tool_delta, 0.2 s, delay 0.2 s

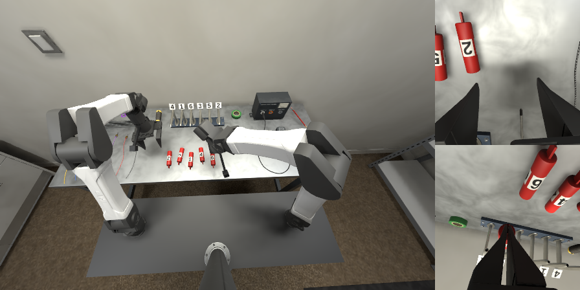R 0 593 347, -6 76 65, -98 9 -19, 2. L -317 610 364, 5 100 -2, -99 4 -13, 75. Camera 691, 0 85 52, 100 0 0

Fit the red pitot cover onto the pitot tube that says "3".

R480570493505502519498
